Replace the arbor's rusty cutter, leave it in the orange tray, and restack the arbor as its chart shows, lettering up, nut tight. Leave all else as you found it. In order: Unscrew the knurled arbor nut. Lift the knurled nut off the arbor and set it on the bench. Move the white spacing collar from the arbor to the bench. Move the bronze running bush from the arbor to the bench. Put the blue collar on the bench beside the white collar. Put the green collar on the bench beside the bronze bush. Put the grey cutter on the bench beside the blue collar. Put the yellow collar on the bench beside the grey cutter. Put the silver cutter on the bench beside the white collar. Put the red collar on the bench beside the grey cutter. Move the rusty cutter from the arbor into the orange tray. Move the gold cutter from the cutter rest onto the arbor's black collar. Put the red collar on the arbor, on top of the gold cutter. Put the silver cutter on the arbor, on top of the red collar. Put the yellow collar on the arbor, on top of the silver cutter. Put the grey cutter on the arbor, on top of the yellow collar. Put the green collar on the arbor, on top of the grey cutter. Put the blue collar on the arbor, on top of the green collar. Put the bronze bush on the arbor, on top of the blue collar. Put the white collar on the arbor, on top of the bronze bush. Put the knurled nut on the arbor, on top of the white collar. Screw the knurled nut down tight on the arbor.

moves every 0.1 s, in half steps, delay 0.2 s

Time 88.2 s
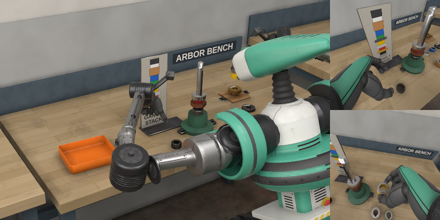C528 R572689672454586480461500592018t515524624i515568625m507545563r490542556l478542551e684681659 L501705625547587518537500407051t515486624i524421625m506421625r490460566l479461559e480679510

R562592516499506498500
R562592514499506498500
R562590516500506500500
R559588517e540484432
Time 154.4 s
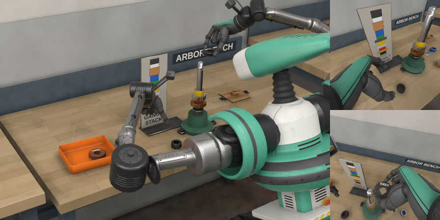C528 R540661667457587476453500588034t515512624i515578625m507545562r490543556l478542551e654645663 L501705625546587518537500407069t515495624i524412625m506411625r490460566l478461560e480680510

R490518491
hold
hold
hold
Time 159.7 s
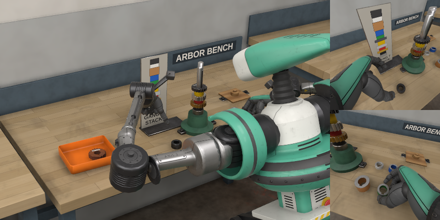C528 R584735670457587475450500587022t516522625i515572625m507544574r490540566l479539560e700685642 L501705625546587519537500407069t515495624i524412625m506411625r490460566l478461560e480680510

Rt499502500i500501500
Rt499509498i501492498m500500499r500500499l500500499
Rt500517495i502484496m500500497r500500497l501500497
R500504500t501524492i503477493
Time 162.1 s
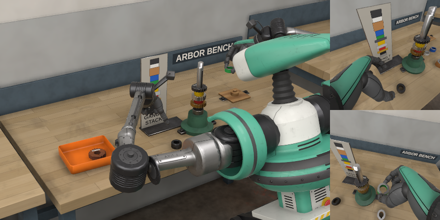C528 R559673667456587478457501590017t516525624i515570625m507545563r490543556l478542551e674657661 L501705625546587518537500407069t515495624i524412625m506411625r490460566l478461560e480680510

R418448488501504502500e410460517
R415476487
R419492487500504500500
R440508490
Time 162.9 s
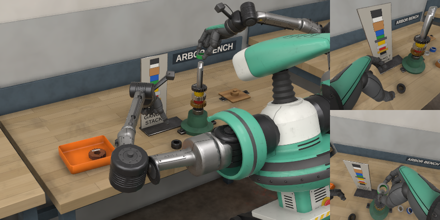C528 R535664663455587480460500592017t516525624i515570625m507545563r490543556l478542551e649646664 L501705625546587518537500407069t515495624i524412625m506411625r490460566l478461560e480680510

hold
R500510500494500496500t503522493
R501522502489500494500
R501538502490500496500
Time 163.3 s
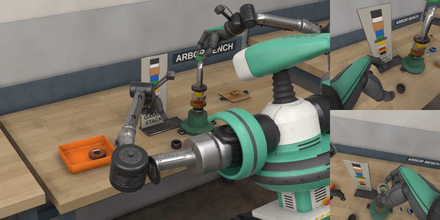C528 R535665663455587479460502592017t516525624i515570625m507545563r490543556l478542551e648646664 L501705625546587519537500407069t515495624i524412625m506411625r490460566l478461560e480680510

R502548499
R501556497
R501560497t501519495i502481494e509514505
R500570500t500512497i501488497
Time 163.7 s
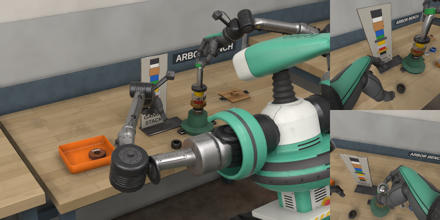C528 R535674663457587475460507592017t517525624i515570625m507545563r490543556l478542551e649650666 L501705625546587518537500407069t515495624i524412625m506411625r490460566l478461560e480680510

R502576499t500510498i501490498
R502564499
R502544499t500508499i501493499
R502522499t500503500i500497500
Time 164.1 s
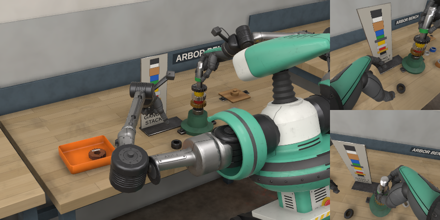C528 R535688662457587475460507592019t517524624i515570625m507545563r490543556l478542551e650654668 L501705625546587518537500407069t515495624i524412625m506411625r490460566l478461560e480680510

Rt500499500i500500499
R500502500i500501500
R500502500499500498500t500498500i500502500
Rt500498499i500503500
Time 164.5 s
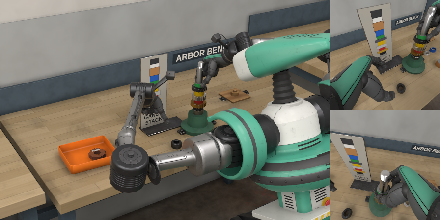C528 R535691662457587475460506592021t516522625i515571625m507545563r490543556l478542551e651655668 L501705625546587519537500407069t515495624i524412625m506411625r490460566l478461560e480680510

Rt500494499i500507500m500499502r500499501l500499501
Rt500492500i500511500m500499506r500499502
Rt499494500i500512500r500498506l501498505
R503500501i500510500m500500506r500499504l501499504
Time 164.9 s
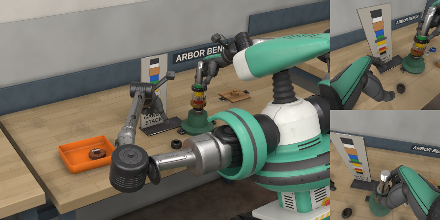C528 R536691662457587475460507592027t516517624i515575625m507544565r490542557l478541551e650655668 L501705625546587519537500407069t515495624i524412625m506411625r490460566l478461560e480680510

R510494504t499499500i500501500m499500506r500497505
R525488509i500497500r500498503l500499505
R547484520m500500504r500499503
R566486530i500497500m500500502r500500502
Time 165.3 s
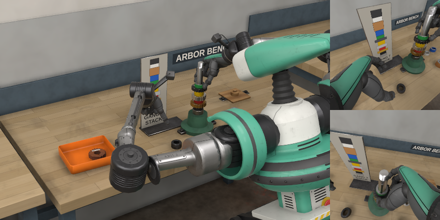C528 R538690663457587475460507592034t515514624i515582625m506544572r490539563l479539556e653656668 L501705625546587518537500407069t515495624i524412625m506411625r490460566l478461560e480680510

R575504541503500501500e579524483
R574530546503502501500r500501501
R565556549503504501500r500501501
R558574548503504501500r500501501
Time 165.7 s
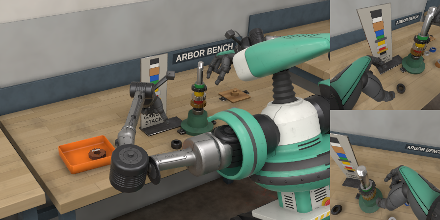C528 R551691671456587476461505592033t515514624i515579625m506544574r490539565l478539560e667661665 L501705625546587519537500407069t515495624i524412625m506411625r490460566l478461560e480680510

R554584547504504500500
R554584547505504502500r500500501
R552582550505504502500
R552582548503504501500
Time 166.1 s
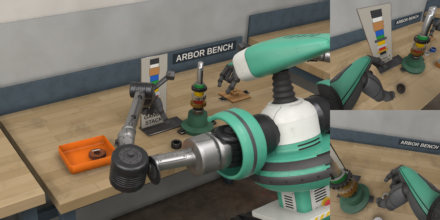C528 R562707681455587480463503593033t515514624i515579625m506544574r490540566l478539560e679671662 L501705625546587519537500407069t515495624i524412625m506411625r490460566l478461560e480680510

R549576543503504501500
R543568537
R531548524503502501500
R519530514
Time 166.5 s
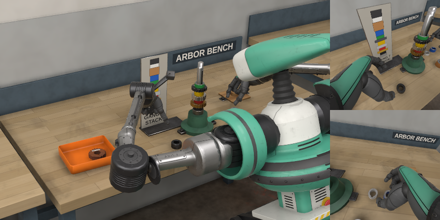C528 R572722690453587482465501594033t515514624i515579625m506544574r490540566l478539560e687678656 L501705625546587519537500407069t515495624i524412625m506411625r490460566l478461560e480680510

R509512505
R503504503
hold
hold
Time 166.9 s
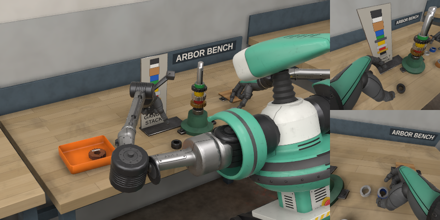C528 R575726692453587483466500594033t515514624i515579625m506544574r490540566l478539560e689680655 L501705625546587519537500407069t515495624i524412625m506411625r490460566l478461560e480680510

hold
R500508500
R500518500t500503500i500498500
R501530502t500505500i500496500
R501534502i500496500
R503530501t500504500i500496500
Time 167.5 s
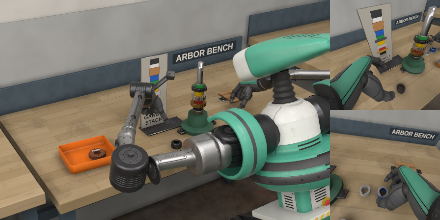C528 R575729692453587483466500594031t515515624i515578625m506544574r490540566l478539560e689680655 L501705625546587519537500407069t515495624i524412625m506411625r490460566l478461560e480680510

R500520500t500504500i500496500
R500508500i500496500e499492503
Rt500504500e498492501
Rt500504500i500496500
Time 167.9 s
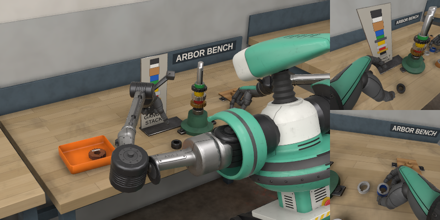C528 R575734692453587483466500594024t515520624i515574625m506544574r490540566l478539560e688681656 L501705625546587518537500407069t515495624i524412625m506411625r490460566l478461560e480680510

hold
Rt500499500i500499500
Rt500508499i501493499m500500499r500500499l501501499
Rt501516496i502485496m500500497r500500497l501500497
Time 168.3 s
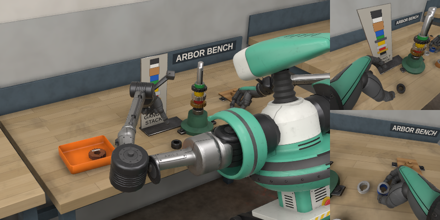C528 R575734692453587483466500594020t516523624i515571625m506544574r490540566l478539560e688680656 L501705625546587519537500407069t515495624i524412625m506411625r490460566l478461560e480680510

R500498500t502523493i503479494
Rm500500497r500500497l501500497
R500490500t501522494i502478494m500500497r500500497l501500497
R499480498m500500497r500500497
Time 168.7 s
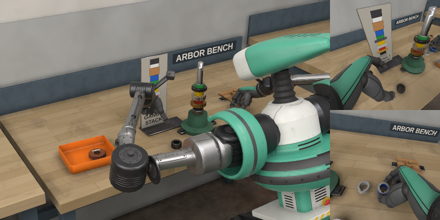C528 R575734692453587483466500594017t516525624i516570625m506544572r490540563l479539557e688680656 L501705625546587518537500407069t515495624i524412625m506411625r490460566l478461560e480680510

R499458498t501514497i501485497m500500497r500500497l500500498
R499436498t501509498i501491498m500500497r500500497l500500498
R493416494t502510498i502490498m500500497l500500498
R486406486500498500500t502513497i502487497m500500497r500501498l500501498
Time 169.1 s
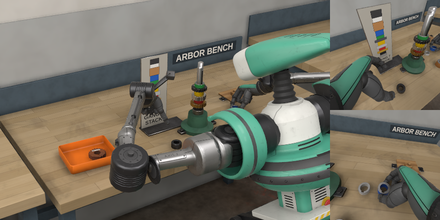C528 R574729692453587483466500594017t515525624i515570625m506544568r491540560l479539554e689679655 L501705625546587518537500407069t515495624i524412625m506411625r490460566l478461560e480680510

R474400478500494500500t502515496i502485496m500500497
R464398474500492500500t502518495i502482495r499501498
R458398471500494500500t502520494i502480494m500501498r499501499l500501499e464458523 Le500502500
R458398470500494500500t502522494i502479494e459450521
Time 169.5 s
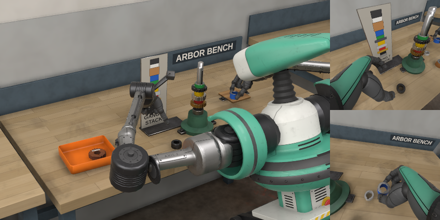C528 R571710689453587482464500593017t515525624i516570625m506544564r491541558l479540552e686675657 L501705625546587519537500407069t515495624i524412625m506411625r490460566l478461560e480680510

R457396468500494500500r500502499l500501499
R457396468500492500500l500501499
R457398468500492500500
R458398470500492500500
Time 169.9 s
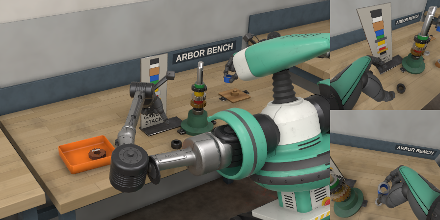C528 R562690683454587480460500592017t516525624i514570625m506545563r490542557l478541551e677665662 L501705625546587518537500407069t515495624i524412625m506411625r490460566l478461560e480680510

R456400466500494500500e445448509
R451406464498494501500e443444503
R442424457498494501500e440444501
R433446451501494502500e434452501
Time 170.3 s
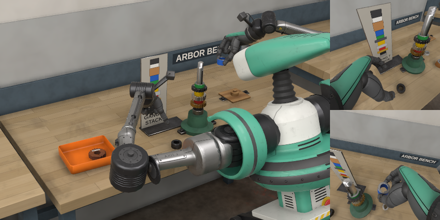C528 R554670676456587478456500590017t516525624i514570625m506545563r490543556l478542551e666655664 L501705625546587518537500407069t515495624i524412625m506411625r490460566l478461560e480680510

R430472449501496502500
R435494451500496500500
R449508464
R472518479
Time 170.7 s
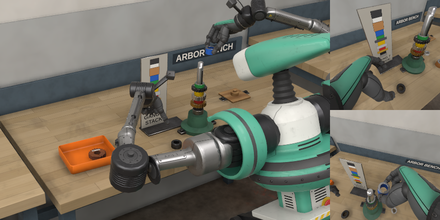C528 R540661667457587476452500588017t516525624i514570625m506545563r490543556l478542551e653647664 L501705625546587518537500407069t515495624i524412625m506411625r490460566l478461560e480680510

R490518491
hold
Rt501521494i504478493
hold
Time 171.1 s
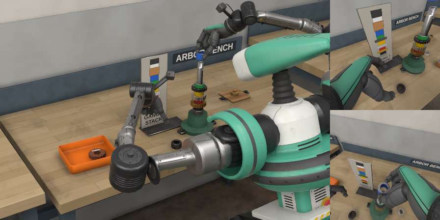C528 R535664663457587476451500587017t516525624i514570625m506545563r490543556l478542551e650646664 L501705625546587518537500407069t515495624i524412625m506411625r490460566l478461560e480680510

hold
R500510500500498500500
R497522499
R499536498500498500500
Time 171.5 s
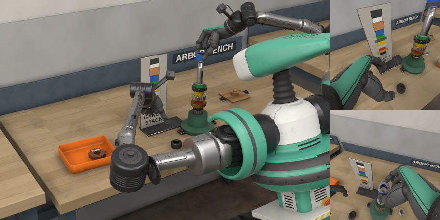C528 R535664663457587476451500587017t515525624i515570625m506545563r490543556l478542551e650647664 L501705625546587519537500407069t515495624i524412625m506411625r490460566l478461560e480680510

R500544500
R502550499
R502552499e509514505
R500560500e509514505
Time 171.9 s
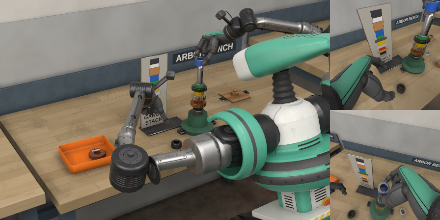C528 R535672663457587475450500587017t515525624i516569625m506545563r490543556l478542551e651650666 L501705625546587519537500407069t515495624i524412625m506411625r490460566l478461560e480680510

R500562500e507516506
R502554499
R501538497t502517496i502484496
R500518500t501506499i501494499
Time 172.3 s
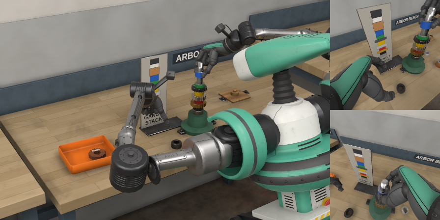C528 R535683662457587475450500587017t515525624i516569625m506545563r490543556l478542551e653653667 L501705625546587519537500407069t515495624i524412625m506411625r490460566l478461560e480680510

R500506500t500499500i500501500
Rt500499500i500501500
Rt500498500i500502500
Rt500498500i500502500
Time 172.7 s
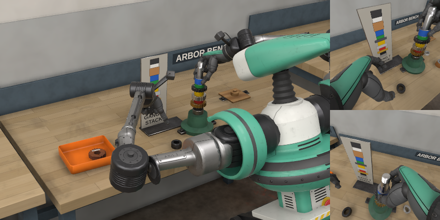C528 R535687662457587475450500587020t515523624i516571625m506545563r490543556l478542551e653654667 L501705625546587519537500407069t515495624i524412625m506411625r490460566l478461560e480680510

Rt500493500i500506500m500500502r500499501l500499501
Rt500492500i500507500m500499506r500499504
Rm500498507l500499504
R502498499t500497500m500499507r500499507l501499504
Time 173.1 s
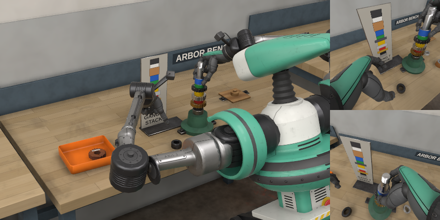C528 R535687662457587475450500587028t515517624i516576625m506545565r490542557l478541551e653654667 L501705625546587518537500407069t515495624i524412625m506411625r490460566l478461560e480680510

R510494504i499501500m500500506l501499506
R523490510r500499505
R543484521r500500502l500499504
R559486528t500497500i500503500m500500501r500500502l500500502
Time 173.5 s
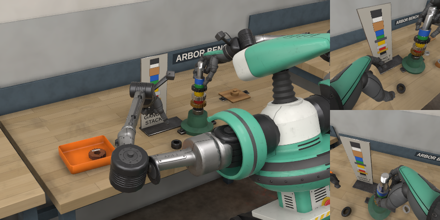C528 R537686663457587475450500587032t515514624i515579625m506543573r490541564l479540557e655655667 L501705625546587519537500407069t515495624i524412625m506411625r490460566l478461560e480680510

R566504525500498500500
R565528512500496500500
R558558498500494500500e562536484
R551578488500494500500
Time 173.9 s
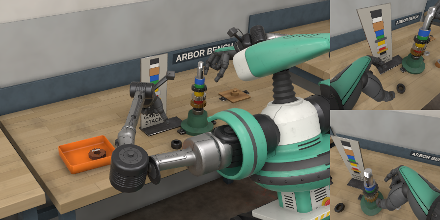C528 R549687668457587475449500586036t515512624i515582625m506543574r490541566l478539559e667660665 L501705625546587519537500407069t515495624i524412625m506411625r490460566l478461560e480680510

R546590481500492500500
R546594479499492498500
R545594482499492498500
R545592482500494500500
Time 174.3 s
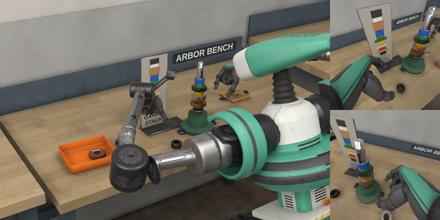C528 R559704665458587473445500584036t515511624i515582625m506543574r490541566l479539559e679669662 L501705625546587519537500407069t515495624i524412625m506411625r490460566l478461560e480680510

R543584485500496500500
R540572488500496500500
R532550494
R520530496
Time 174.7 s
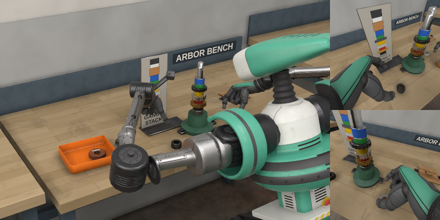C528 R568721662459587471442500582036t515511624i515582625m506543574r490541566l479539559e688678656 L501705625546587519537500407069t515495624i524412625m506411625r490460566l478461560e480680510

R510512498
hold
hold
hold
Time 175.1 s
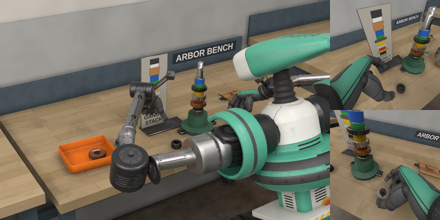C528 R570725661459587471442500581036t515511624i515582625m506543574r490541566l479539559e690680654 L501705625546587519537500407069t515495624i524412625m506411625r490460566l478461560e480680510

hold
hold
R501500502
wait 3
R500508500
R499518498t500503500i500497500
R499530498t500506500i500495500
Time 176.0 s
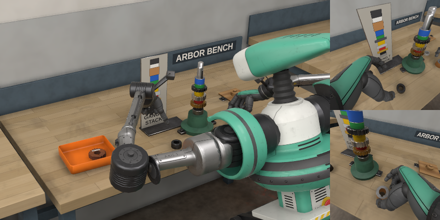C528 R570725662459587471442500581036t515511624i515582625m506543574r490541566l479539559e690680654 L501705625546587519537500407069t515495624i524412625m506411625r490460566l478461560e480680510

R500534500i500495500
R500530500t500504500i500495500
R500520500t500504500i500495500
R502510499t500504500i500495500
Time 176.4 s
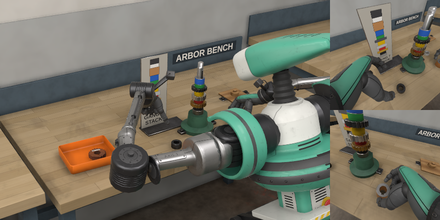C528 R570731662459587471442500581029t515516624i515577625m506543574r490541566l479539559e690681654 L501705625546587518537500407069t515495624i524412625m506411625r490460566l478461560e480680510

Rt500504500i500495500
Rt500499500i500496500
Rt500504499
Rt501513497i501488497m500500498r500500498l500500498
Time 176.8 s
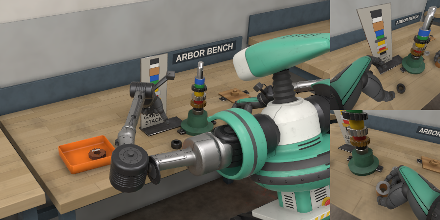C528 R570733661459587471442500581025t515518625i515573626m506543574r490541566l479539559e690681654 L501705625546587519537500407069t515495624i524412625m506411625r490460566l478461560e480680510

Rt502522495i503480495m500500497r500500497
R498500501t502523495i503478494m500500497l501500497
R498492501t502524495i503478494m500500497r500500497
R500482500m500500497r500500497l501501498
R500462500t502523494m500500497l501501498
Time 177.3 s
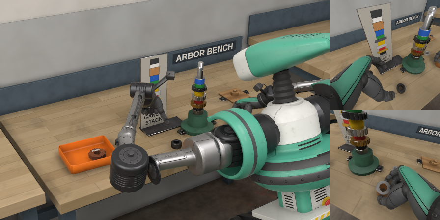C528 R570733662459587471442500581022t515520624i516571625m506543571r490541563l479539556e690681654 L501705625546587518537500407069t515495624i524412625m506411625r490460566l478461560e480680510

R499440498m500500497r500500497l500500498
R497418497m500500497l500500498
R493408499500502500500e492468507
R485400500500506500500i503477493m500500497r500501497l500501498e482462514
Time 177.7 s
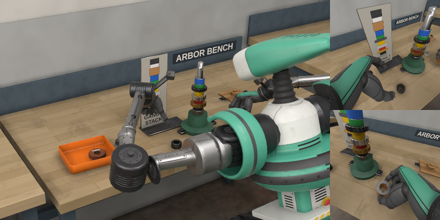C528 R570723661459587471442500581022t515521624i515572625m506544567r490540560l479540554e690679654 L501705625546587519537500407069t515495624i524412625m506411625r490460566l478461560e480680510

R477396501500508500500
R472396500500510500500
R470394501500510500500m500501498r499501499l500501499
R471392499500510500500
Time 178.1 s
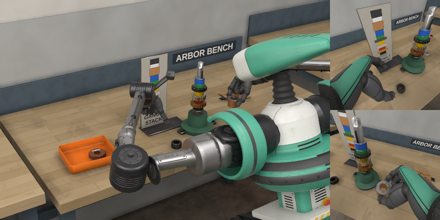C528 R566703662458587473446500584022t515521624i515571625m506544564r490541557l479541552e685671657 L501705625546587518537500407069t515495624i524412625m506411625r490460566l478461560e480680510

R471392499500508500500e457444515
R472392500500510500500m500501500r500501499e454440510
R470392501500510500500e453438506
R466400501500510500500e447444506
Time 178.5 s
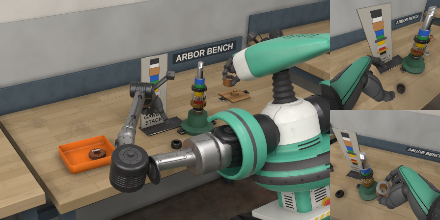C528 R560681662457587476452500588022t515521624i515571625m506545563r490542557l478542551e676660661 L501705625546587519537500407069t515495624i524412625m506411625r490460566l478461560e480680510

R455404501501510502500e436456513
R442424502501508502500e424462515
R426450504500508500500e416462512
R420474504500506500500e421464506
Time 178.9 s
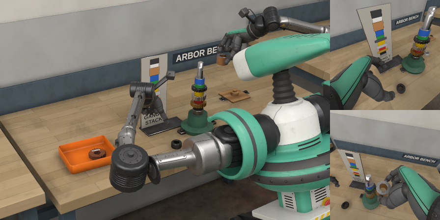C528 R551663662455587479458500591023t515521624i516571625m506545563r490543556l478542551e663651663 L501705625546587518537500407069t515495624i524412625m506411625r490460566l478461560e480680510

R425496502500506500500e430474502
R445508503501504502500
R468516502
R489516500
